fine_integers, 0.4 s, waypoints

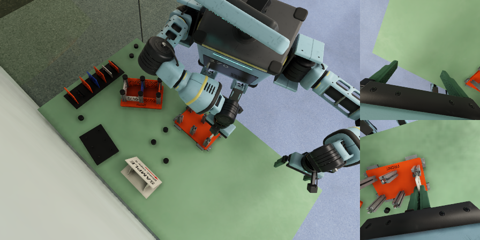R 398 58 95, 0 0 -100, 31 95 0, 3. L 439 385 152, 0 0 -100, 0 -100 0, 110. Base. Camera 815 1 1028, -39 -10 -91, -42 90 8
39783,5831,9507,-4901,-30986,-40,296,43871,38500,15190,31404,17,12,11000,0,0,0

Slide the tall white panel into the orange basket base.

39721,5834,6498,-4900,-30998,-57,0,43872,38508,15186,31402,17,11,11000,-66,-22,-4
